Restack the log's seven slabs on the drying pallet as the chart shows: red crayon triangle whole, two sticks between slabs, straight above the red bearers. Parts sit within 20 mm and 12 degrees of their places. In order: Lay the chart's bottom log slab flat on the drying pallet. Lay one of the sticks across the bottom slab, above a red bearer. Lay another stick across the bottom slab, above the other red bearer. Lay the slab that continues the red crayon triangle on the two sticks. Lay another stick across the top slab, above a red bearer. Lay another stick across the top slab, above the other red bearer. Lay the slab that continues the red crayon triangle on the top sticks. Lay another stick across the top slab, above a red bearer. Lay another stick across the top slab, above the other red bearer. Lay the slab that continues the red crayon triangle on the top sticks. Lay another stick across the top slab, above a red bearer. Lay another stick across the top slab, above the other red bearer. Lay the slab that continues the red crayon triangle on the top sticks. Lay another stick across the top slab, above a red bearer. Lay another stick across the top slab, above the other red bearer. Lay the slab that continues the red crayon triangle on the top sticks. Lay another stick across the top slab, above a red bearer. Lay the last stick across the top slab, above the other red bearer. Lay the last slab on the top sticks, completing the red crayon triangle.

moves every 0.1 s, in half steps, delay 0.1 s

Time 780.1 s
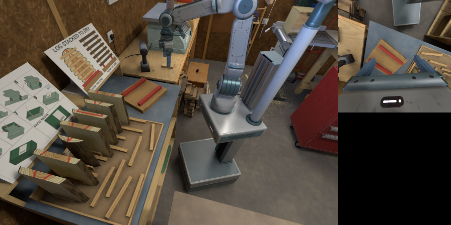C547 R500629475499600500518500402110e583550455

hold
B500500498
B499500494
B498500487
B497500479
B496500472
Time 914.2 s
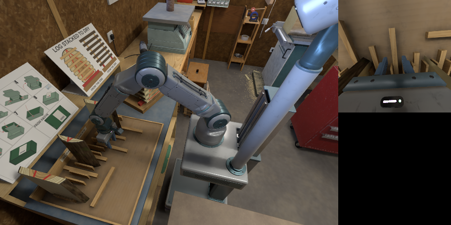C547 R424697372500600500474500403040e486577365

R500500500500500500500
hold
hold
hold
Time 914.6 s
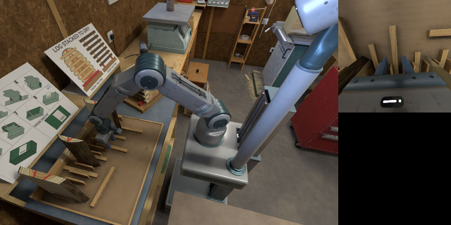C547 R424697372500600500474500403040e486577365

hold
hold
R502500501
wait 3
R499510502
R499522502
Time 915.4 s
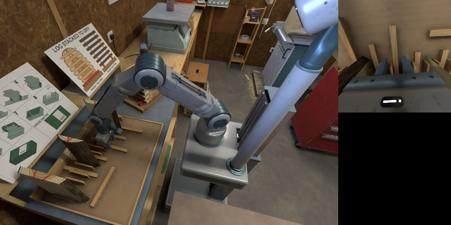C547 R424698373500600500474500403040e486577365

R498526499
R498526499
R500524500e489514492
R502524501
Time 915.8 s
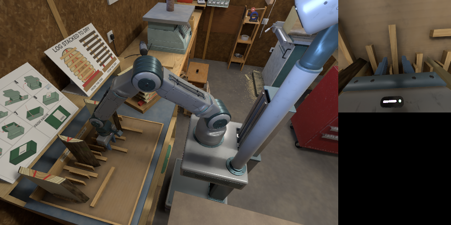C547 R424703372500600500474500403040e483580364

R500522500
R500518500
R500512500
R500508500
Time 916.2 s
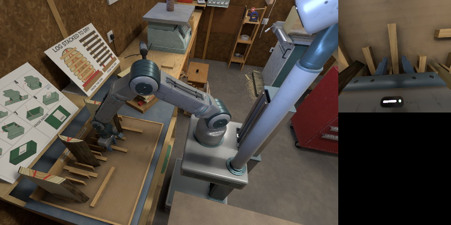C547 R424707373500600500474500403040e481583364

R500504500
hold
R500500500500502500460
R500500500
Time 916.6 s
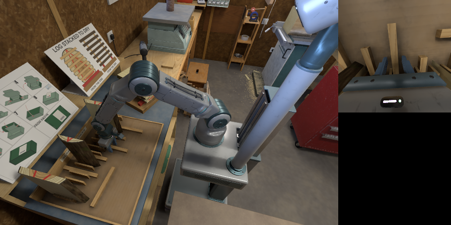C547 R424708372500600500474500403040e481583364

hold
hold
hold
hold
R500472500
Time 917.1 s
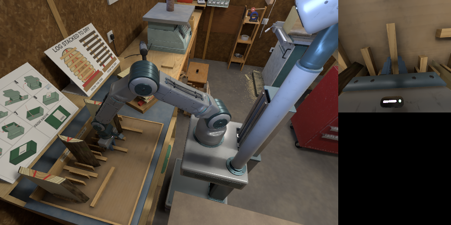C547 R424708372500600500473500404017e481583364

R502444501
R506424499500498500500
R513418499500494500500
R537420496497484500500
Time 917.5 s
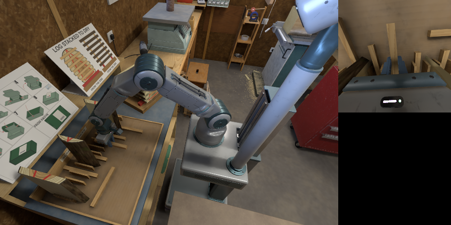C547 R425694372500600500475500403017e488574364

R566424497494474501500
R586434506493468500500
R591442517494466498500
R587450539495468497500
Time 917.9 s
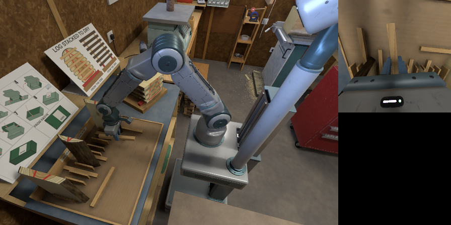C547 R441680373500600496497496400017e504560370

R581452555495468497500
R572456572496470495500
R562462582498472496500
R551464592498474496500
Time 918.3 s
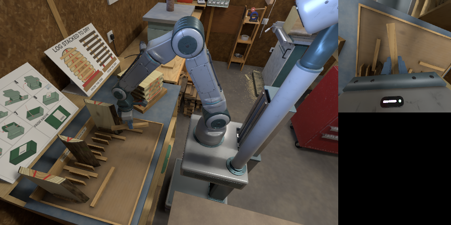C547 R456670388503600493519493402017e518552378

R540464596501476496500
R526466602502476497500
R514468605501478498500
R503468607501480498500
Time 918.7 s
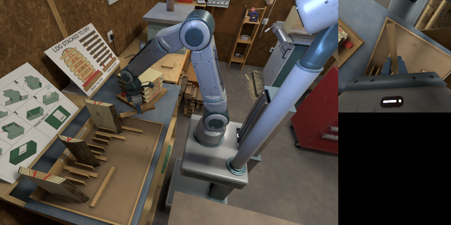C547 R463663409506600495535493407017e524551384

R491468606503480500500
R481470607503480500500
R477472606503480500500
R473476605503482502500
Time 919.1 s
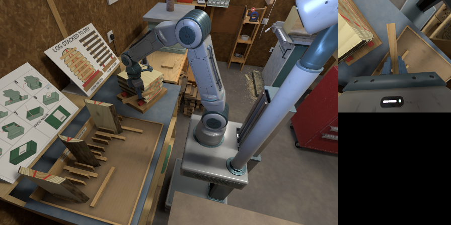C547 R460656432507600497549494413017e519553392

R470478606503482502500e462526537
R468482605503482502500
R465486605502482504500
R466490608500482503500
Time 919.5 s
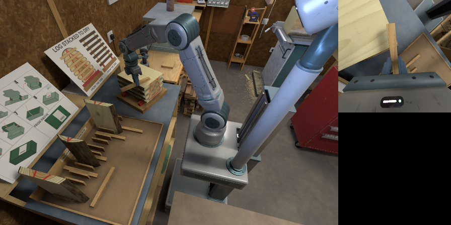C547 R453652454506600499560496420017e511560401

R466492608500482503500
R464496607502482504500
R465498605502482504500
R465502605501482506500
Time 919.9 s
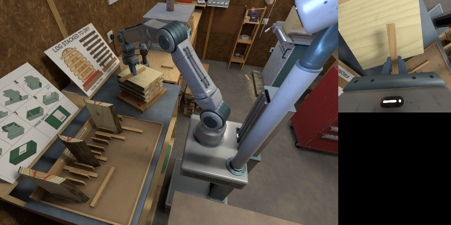C547 R446651477505600501571497429017e503571416

R465508605501482506500
R469516596501482506500
R474522582498484506500
R481524558499486504500
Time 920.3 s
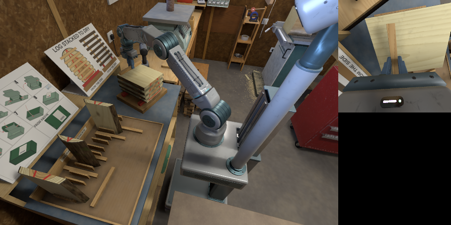C547 R440654498501600500579499439017e498589432

R489522536499490502500
R494512515
hold
hold
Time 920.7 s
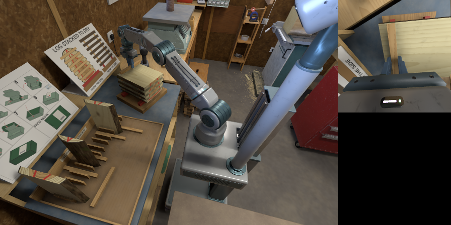C547 R439657503500600500582499443017e496597436

R500498500
hold
hold
R500508497
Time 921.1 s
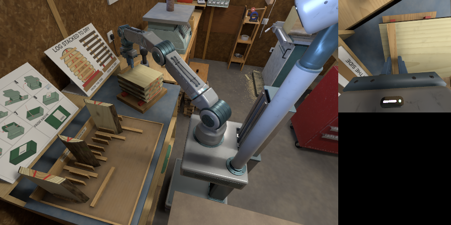C547 R438657503500600500582500443017e496597436

R498516496
R498518499
R500512500500500500517
R500506500
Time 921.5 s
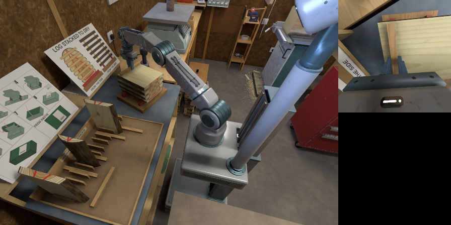C547 R438660502500600500582500443017e496597436

hold
hold
R500494500
R501472498
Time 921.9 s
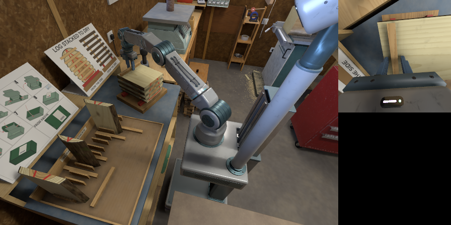C547 R438660502500600500582500443034e496597436

R502448494500500503506
R505440462502498504500
R508452425502494504500
R509472396502492504500
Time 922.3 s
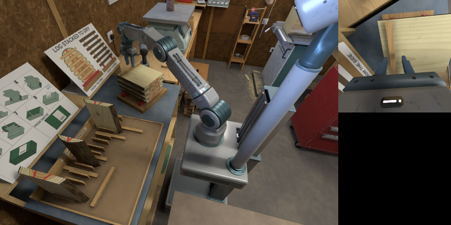C547 R439649495498600501583502444040e500585429

R509494389500492503500
R510510388499492502500e528426422
R512516389499492502500e526438428
R512516386499494502500e529448435
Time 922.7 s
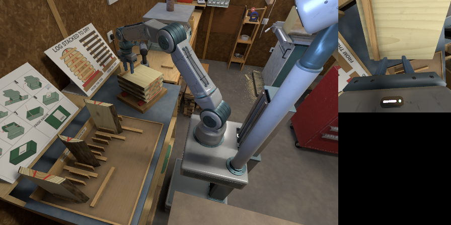C547 R441650471496600501586504449040e506568413

R513518387499494502500
R514520390499494502500
R512520389497494500500
R512520389497494500500
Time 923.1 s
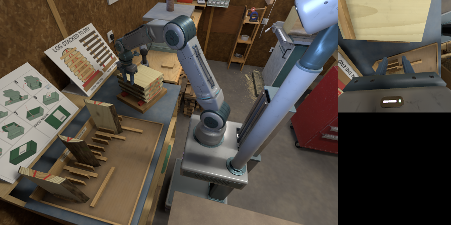C547 R443654447494600500588505453040e512559401

R511520390500494500500
R511520390500494500500
R511522390498494499500
R511522390498494499500
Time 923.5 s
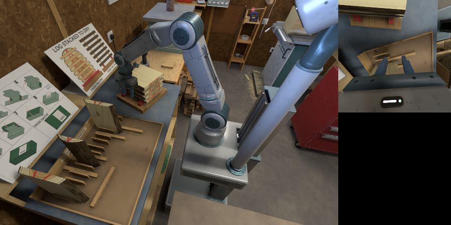C547 R446659423494600500590505457040e517554392

R509522389498494499500
R506522390500494500500
R504524390500494500500
R501526391498494499500
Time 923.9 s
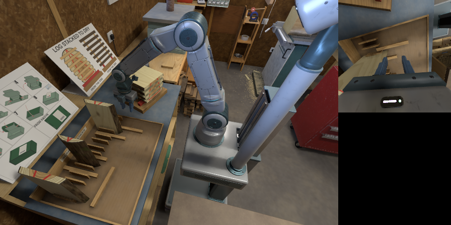C547 R447664400494600499592505461040e519553384

R495528392498496499500
R490532393500496497500
R486536395500494497500
R482540397500494497500
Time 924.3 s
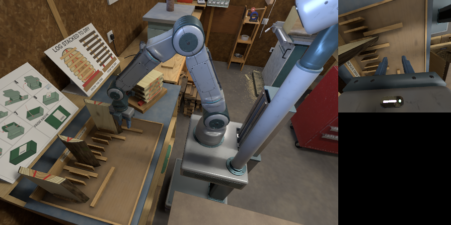C547 R445671376496600499593504464040e514555378

R479540397500496497500e456524455
R476542398500496497500
R475544400501496498500
R473546403501496498500
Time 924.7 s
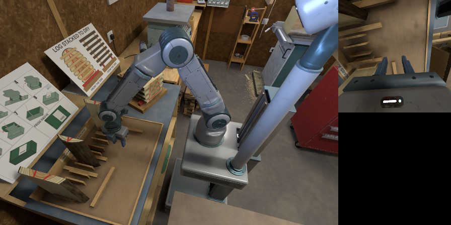C547 R440680355498600499594502467040e504561368

R470546403501496498500
R467546404501496498500
R464546409500496500500
R460546418
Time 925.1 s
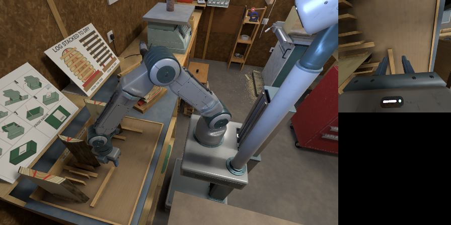C547 R433690334499600500595501470040e493571357

R457542429500498500500
R463532448
R474522467
R487510484
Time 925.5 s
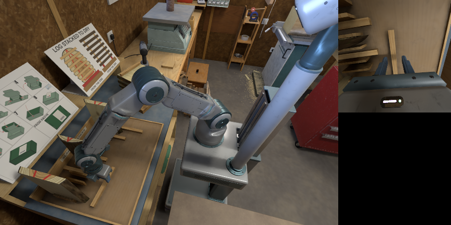C547 R425697322500600500596500471040e486581349

R496504495
hold
hold
hold
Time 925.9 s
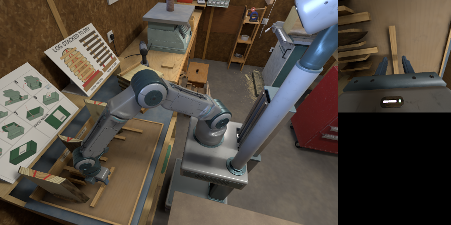C547 R425698321499600500596501471040e486582349

hold
R500520500
R498538499500500497500
R498540499
R498528499
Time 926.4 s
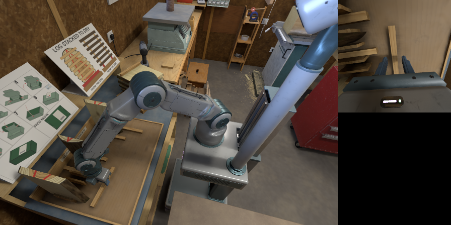C547 R424703321501600500596499471040e483586348

R500520500
R500518500
R500514500
R502508501
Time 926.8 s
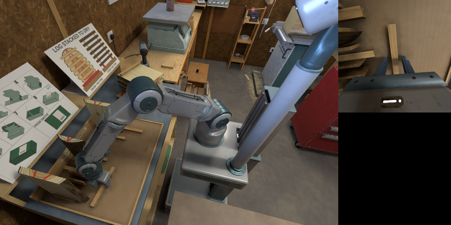C547 R424707321501600500596499471040e482588348

hold
R500500500
R500500500500500500460
hold
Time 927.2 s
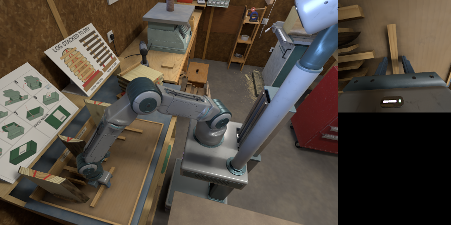C547 R424708321501600500596499471036e482588348

R500502500
hold
hold
hold
R502474501
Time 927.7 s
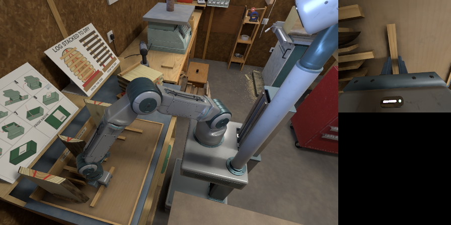C547 R424708321501600500596499471017e482588348

R505446506e527464504
R522428525499500502500
R538426546497502500500
R542432569496504499500
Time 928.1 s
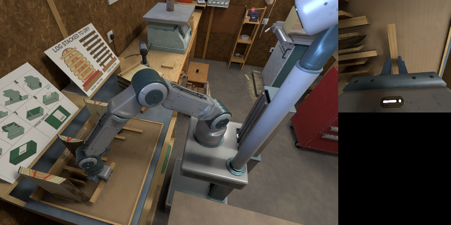C547 R429695326499600499595500470017e489577352

R539442584496506499500
R536452591497506498500
R533456596497506498500
R530458597
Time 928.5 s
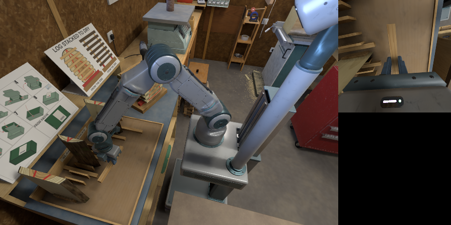C547 R437684345500600496594499466017e499565365

R530460597500504497500
R529462598501506498500
R528464600501506498500
R529464601501506498500
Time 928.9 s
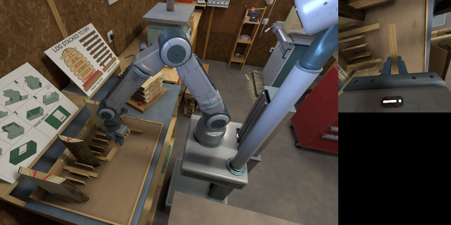C547 R443676366500600495593498463017e508558375

R528464600501506498500
R529464598501506498500
R529464598501508498500
R529464601503508500500
